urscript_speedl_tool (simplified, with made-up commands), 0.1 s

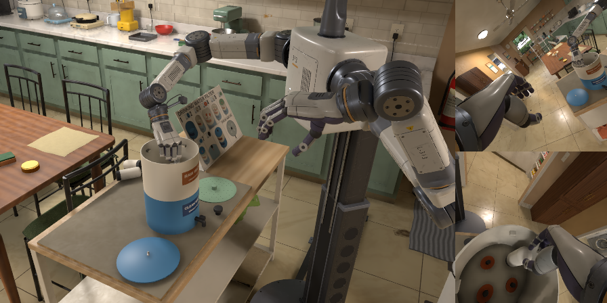R -164 680 1146, 0 100 0, 54 1 -84, 12, tips 15 28 124, 15 66 125, 7 44 74, -10 40 66, -21 39 60. L 114 343 663, -37 91 18, 82 41 -40, 50, tips 15 -14 125, 21 -79 125, 4 -79 125, -13 -80 121, -27 -82 110. Base. Camera 1776, 1 49 87, 100 -3 0

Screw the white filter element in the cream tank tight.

right: speedl(in_tool([0.001, -0.001, 0.074, 0.00, -0.02, -0.25]), a=5)
right: rq_move(224)
right: set_thumb([0.000, 0.000, 0.000])
right: set_index([0.000, 0.000, 0.000])
right: set_middle([0.000, 0.000, 0.000])
right: set_ring([0.000, 0.000, 0.000])
right: set_little([0.000, 0.000, 0.000])
left: speedl(in_tool([0.000, 0.000, 0.000, 0.00, 0.00, 0.00]), a=5)
left: rq_move(123)
left: set_thumb([0.000, 0.000, 0.000])
left: set_index([0.000, 0.000, 0.000])
left: set_middle([0.000, 0.000, 0.000])
left: set_ring([0.000, 0.000, 0.000])
left: set_little([0.000, 0.000, 0.000])
set_base([0.000, 0.000, 0.00])
